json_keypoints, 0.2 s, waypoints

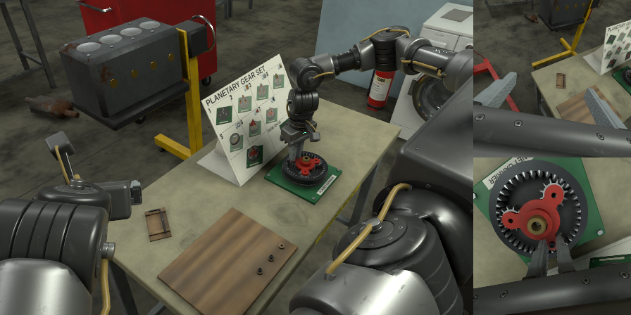R 535 -270 68, 0 0 -100, 18 98 0, 15. L 491 382 403, 72 -40 -56, -53 -84 -8, 110. Base. Camera 45 527 821, 53 -56 -64, -72 -69 1
{"right": {"points": [534.8, -269.7, 187.8, 531.9, -287.1, 67.9, 538.0, -253.0, 67.8]}, "left": {"points": [404.4, 430.1, 470.5, 456.6, 327.4, 397.5, 525.6, 437.0, 408.3]}, "base": [0.0, 0.0, 0.000]}

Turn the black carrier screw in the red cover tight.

{"right": {"points": [534.8, -269.7, 188.7, 539.8, -286.7, 68.8, 530.3, -253.3, 68.7]}, "left": {"points": [404.2, 430.2, 470.7, 456.5, 327.5, 397.7, 525.5, 437.1, 408.5]}, "base": [0.1, 0.0, 0.000]}
